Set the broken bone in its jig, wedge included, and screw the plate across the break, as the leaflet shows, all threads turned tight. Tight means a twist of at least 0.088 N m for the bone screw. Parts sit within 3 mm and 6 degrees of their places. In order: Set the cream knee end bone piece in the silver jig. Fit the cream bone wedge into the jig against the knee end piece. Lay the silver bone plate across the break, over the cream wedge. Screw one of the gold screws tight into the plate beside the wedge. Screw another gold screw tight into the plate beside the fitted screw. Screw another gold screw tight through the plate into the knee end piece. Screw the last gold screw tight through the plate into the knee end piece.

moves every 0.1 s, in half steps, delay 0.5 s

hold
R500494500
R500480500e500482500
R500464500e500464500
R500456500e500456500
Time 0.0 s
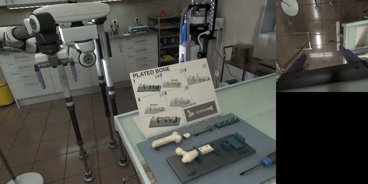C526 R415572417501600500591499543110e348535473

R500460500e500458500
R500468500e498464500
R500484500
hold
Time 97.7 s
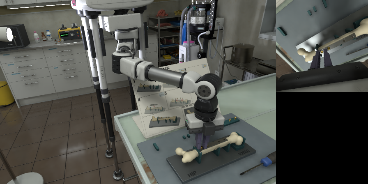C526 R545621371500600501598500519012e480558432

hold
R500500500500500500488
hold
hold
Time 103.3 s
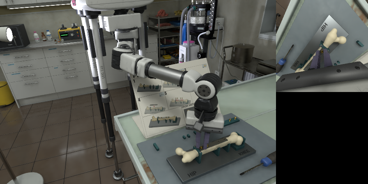C526 R545621371500600500401500511012e480554432

R500500500500392500500
R500500500500392500500
R500500500502392500500
R500500500502394500500
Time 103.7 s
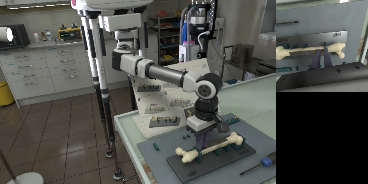C526 R546621371500600501417500444012e480555432

R500500500500394500500
R500500500500392500500
R500500500500392500500
R500500500500400500500
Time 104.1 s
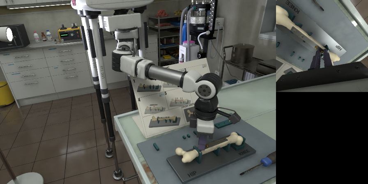C526 R546621371500600500483500402012e480556432

R500500500500436500500
hold
hold
hold
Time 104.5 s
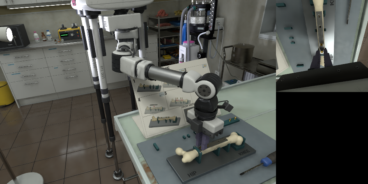C526 R545621371500600500558501419012e480557432

R500502500
R500504500500500500488
R500504500
hold
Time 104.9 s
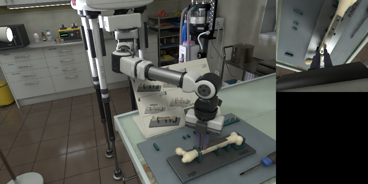C526 R546621371500600500584500446012e479557432

hold
hold
hold
R500500500500506502500
R500500500500542500500
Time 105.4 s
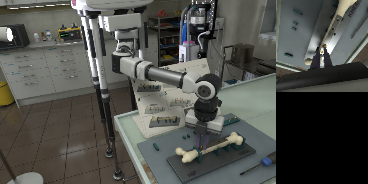C526 R546622371500600500584500446010e480558432

R500500500500582500500
R500500500500600500500
R500500500500604500500
R500500500498604500500
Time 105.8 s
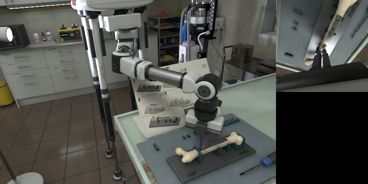C526 R546622371499600500583501445007e480558432

R500500498498604500500
R500500498498604500500
R500500500500604500500
R500500500500604500500
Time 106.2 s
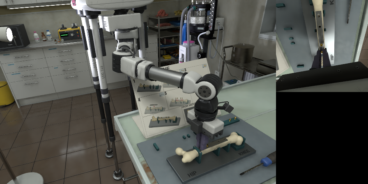C526 R545622371499600501540501408007e480557432

R500500500498604500500
R500500500498604500500
R500500500498604500500
R500500500498604500500
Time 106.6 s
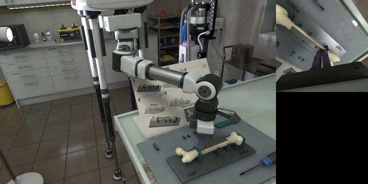C526 R545622371499600501455501410007e480556432

R500500500500604500500
R500500500500604500500
R500500500498604500500
R500498500498598500500
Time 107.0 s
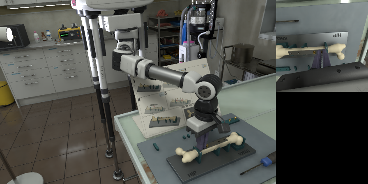C526 R545622371500600501409500458006e480555432

R500498500500594500500
R500498500500592500500
R500498498500586500500
R500498500500554500500
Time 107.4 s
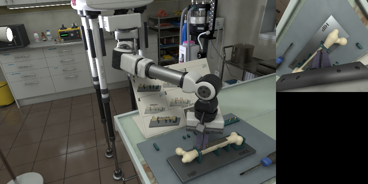C526 R545622371500600501406499533006e480554432

R500498500500520500500
hold
hold
hold
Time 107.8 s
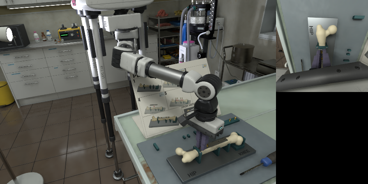C526 R545622371500600501455499589007e481553432

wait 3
R500498500500516500500
R500498500500530500500
R500498500500522500500
hold
R500498500500502500500
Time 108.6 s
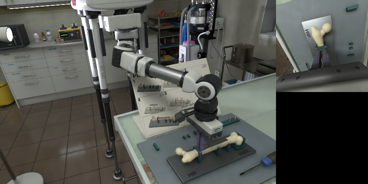C526 R545622371500600501463499593007e481553432

hold
R500498500500502500510
R500498500500500500505
hold
